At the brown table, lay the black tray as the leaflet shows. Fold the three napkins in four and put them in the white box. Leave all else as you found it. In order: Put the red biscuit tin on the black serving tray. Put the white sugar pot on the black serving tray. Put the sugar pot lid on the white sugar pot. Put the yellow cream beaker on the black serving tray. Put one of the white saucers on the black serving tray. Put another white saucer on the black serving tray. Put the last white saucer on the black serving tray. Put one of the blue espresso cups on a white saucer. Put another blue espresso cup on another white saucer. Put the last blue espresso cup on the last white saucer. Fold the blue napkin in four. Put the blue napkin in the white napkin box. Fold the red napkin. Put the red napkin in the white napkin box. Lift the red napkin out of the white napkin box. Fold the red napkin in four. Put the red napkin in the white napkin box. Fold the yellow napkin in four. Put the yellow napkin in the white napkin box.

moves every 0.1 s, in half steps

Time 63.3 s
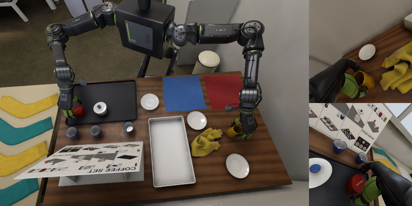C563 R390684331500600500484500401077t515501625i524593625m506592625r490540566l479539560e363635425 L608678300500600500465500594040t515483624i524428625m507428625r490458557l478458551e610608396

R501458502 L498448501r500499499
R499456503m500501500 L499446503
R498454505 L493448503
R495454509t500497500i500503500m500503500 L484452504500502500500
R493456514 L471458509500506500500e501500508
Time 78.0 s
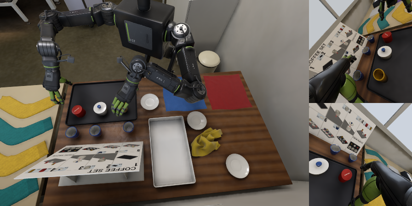C563 R383660344500600500484500401096t515488623i524605625m506606625r490540566l479539560e358624437 L464660332500600500563500578096t515536606i521370607m504370608r487369605l469376584e549643337

Rt498488495i499515493m499509495r499503518l501498506 Ll500499499
Rt498483490i498518489m499517489r496527543l498508531
Rt503482487i498516488m498518487r494567542l493544544
Rt504487489i498512489m499511491r496580519l487580520
Rt503494493m499508493r501556497l492575491
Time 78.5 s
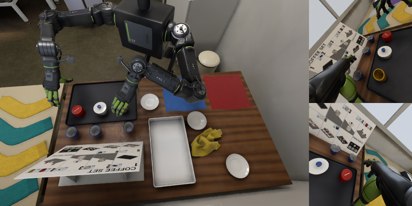C563 R383660344500600500484500401096t517466610i521627611m504626612r485601616l471582606e358624437 L464660332500600500563500578096t515536606i521370607m504370608r487369604l469375583e549643337

Rt499498497i500503496l498538482
Rt496499499r502512493l502511490
Rt498500499l501505494 L504498499
L510498498500498500500
L519498495500496500500
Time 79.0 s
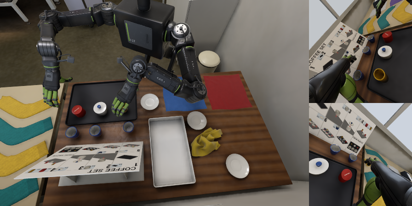C563 R383660344500600500484500401096t515464606i521629607m504630608r487631604l470624584e358624437 L465660332500600500563500578096t515536606i521370607m504370608r487369604l469375583e549643337

L532496489500490500500
L546496486500486500500
L561498480500482500500
L574498475500478500500
L585496471500474500500
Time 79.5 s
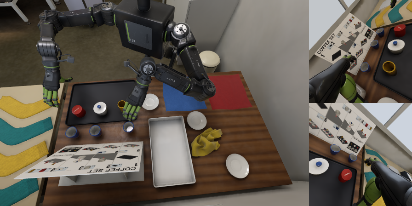C563 R383660344500600500484500401096t515464606i521629607m504630608r487631604l470625584e358624437 L477660328500600500552500585096t515536606i521370607m504370608r487369604l469375583e562643340

L591496468500472500500e581484530
R508498503500498500500 L594496467500472500500
R515496505 L594496467500472500500
R525496509500496500500 L594496467500472500500
R537498513500494500500 L594498467499470498500
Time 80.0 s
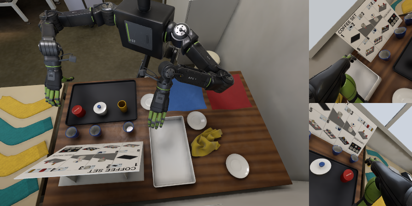C563 R386660345500600500486500401096t515464606i521629607m504630608r487631604l470625584e358624437 L505660318500600500525500597096t515536606i521370607m504370608r487369604l469375583e583638351

R550498517500492500500 L593498468499470498500
R562496521500490500500 L592498466500472500500
R572496523500490500500 L590498462500474500500
R579496527500488500500 L592500460499474498500t500499501i500501501r500501501l500501501
R584496527502486499500 L591504458499474498500t500500501m500501501
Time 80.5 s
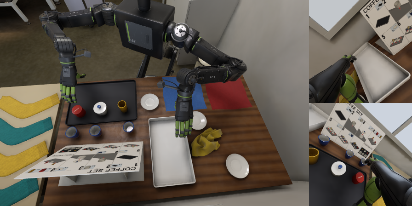C563 R404660350500600499495499400096t515464606i521629607m504630608r487631604l470625584e359624434 L531660307500600500499500600096t515536606i521370607m504370608r487369605l469375584e597632364

R584496527502486499500 L587506455500476500500t500499501r500502501
R581498526500488500500e513486467 L584506452498478501500
R583498525500486500500r500500501e517484461 L584506452497478499500i500501501r500501501l501501501
R583498521500486500500e520492453 L582508452499478498500t500499501m500501501
R583500514500486500500t500501501r500499501l500500501 L583508450500478500500t499500500i500501501m500500501r500501501l501501501
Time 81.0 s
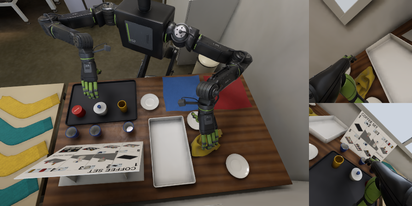C563 R427659356499600500508500400096t515464606i521629607m504630608r487631605l469625584e363622424 L555662293500600501477499597096t515535608i521372609m504371609r488371606l470377585e602628371

R585502507500484500500i500499501m500499501 L583508450497478499500t500496503i500503502m500501501
R585506503502484499500i500500501m500499500r500498501 L583508450497478499500t500499500i500502501r500501501l500500501
R583506497500484500500t500503503i500498502r500499501 L582508451499478498500t500497503i500503502m500502501
R583506493500482500500t500499500i500500499r500499501l500499501 L582508451499478498500t500501499i499500500m500501500r500501501l500501501
R584506490499482498500t500503502i500498501m500499501r500499501 L579506449497478499500t500498501i500502501m500501500
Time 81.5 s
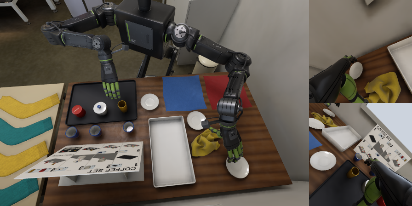C563 R451661356499600500523500403096t515466608i521628608m504629608r487629606l470624585e374621406 L579666279500600501457499590096t515532610i521375611m504373610r488372607l470377586e601630369

R584508490499482498500t500499500i500501500m500500501r500498501 L581506449497478499500t500501500i500499500m500499500r500501501l500501501
R584508490500482500500t500503502i500498502 L580508451499480498500t500498502i500502501m500501501e476514471
R584506490500484500500t500501501i500498502m500498502r500499501l501499501 L576508453499480498500t500500501i500499500m500502502r500501501e470508462
R584506490499484498500t500503502i500498501m500499501 L567512456497482499500t500497502i500502502m500502501e468508463
R581508492499484498500t500501501i500498501m500497502r500499501l501499502 L554516463497486499500t500501500i500499500m500499500e466512464
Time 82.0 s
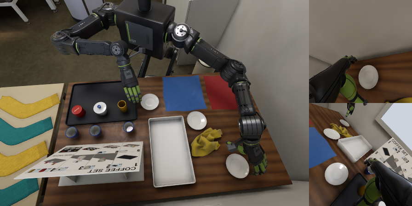C563 R475664352499600501539501408096t515468610i521626610m504628610r488627607l470622586e391622391 L601669265500600501440499580096t515531611i521375612m504374612r488374609l470378587e594633360

R572510493499484498500t500502501m500499500r500499501 L541520473497488499500t500501500m500500501
R564516494499486498500t500499500i500501499m500501500 L531526479499492498500
R552520495497490499500t500503502i500499501m500499500 L516530485499496498500
R540524497498492501500t500499501m500499502r500499501 L505534491497498499500
R523530499500494500500t500502501i500500501m500499500 L501534497
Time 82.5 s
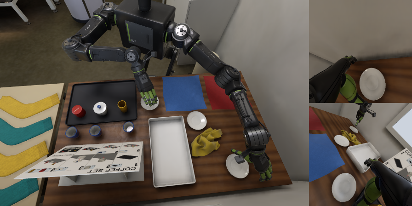C563 R491668350499600500549500413096t515470611i521625610m504627611r488626608l471621588e404624384 L608677259500600501435499576096t515532611i521375611m504374613r488374609l470378587e587636355

R513534499t500506504i500497502m500498501 L499530498
R504540500t500501500i500499500m500499500 L497524499
R501540502t500504502i500498501m500498501 L498518501
R499536503t500495497i500502499m500500501 L498510501
R499532503 L499504503
